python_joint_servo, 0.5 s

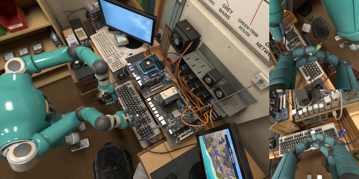R joints 90 -15 45 117 -31 -115 63, 604 -216 970, 64 9 -76, -4 -99 -15, 0, tips 0 -10 145, 12 13 146, -12 0 144. L joints 112 31 -47 81 94 -94 44, 505 -98 1002, -6 -42 -91, -86 49 -17, 0, tips 0 11 131, 12 -4 132, -12 3 129. Torso joints 381. Base. Camera 531 -395 1776, 16 38 -91, 94 -34 2
right.servo_j([1.575, -0.263, 0.781, 2.041, -0.545, -2.009, 1.094])
right.gripper.move(0.000)
right.move_thumb(0.000, -0.010, 0.145)
right.move_index(0.012, 0.013, 0.146)
right.move_middle(-0.012, 0.000, 0.144)
left.servo_j([1.954, 0.536, -0.812, 1.419, 1.638, -1.636, 0.764])
left.gripper.move(0.000)
left.move_thumb(0.000, 0.011, 0.131)
left.move_index(0.012, -0.004, 0.132)
left.move_middle(-0.012, 0.003, 0.129)
torso.move(0.381)
base.move(0.000, 0.000, 0.000)

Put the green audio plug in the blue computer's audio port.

right.move_thumb(0.000, 0.009, 0.135)
right.move_index(0.012, -0.002, 0.140)
right.move_middle(-0.012, -0.009, 0.139)
left.servo_j([1.910, 0.572, -0.756, 1.411, 1.669, -1.585, 1.307])
left.move_thumb(0.000, 0.000, 0.123)
left.move_index(0.012, 0.008, 0.125)
left.move_middle(-0.012, 0.007, 0.126)
